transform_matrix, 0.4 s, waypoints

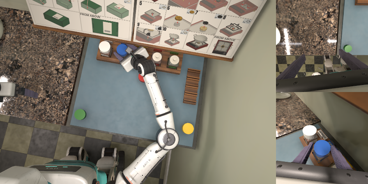R 704 -245 132, 55 46 -69, 65 -76 0, 69. L 440 175 279, 0 0 -100, 0 -100 0, 128. Base. Camera 332 -328 1158, 15 0 -99, 2 -100 1
right matrix: 0.527 0.647 0.551 0.704 0.452 -0.762 0.463 -0.245 0.720 0.004 -0.694 0.132; gripper: 0.069
left matrix: 1.000 0.000 0.000 0.440 0.000 -1.000 0.000 0.175 0.000 0.000 -1.000 0.279; gripper: 0.128
base: 0.000 0.000 0.000

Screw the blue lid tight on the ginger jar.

right matrix: 0.532 0.638 0.556 0.704 0.444 -0.770 0.459 -0.245 0.721 0.002 -0.693 0.132; gripper: 0.047
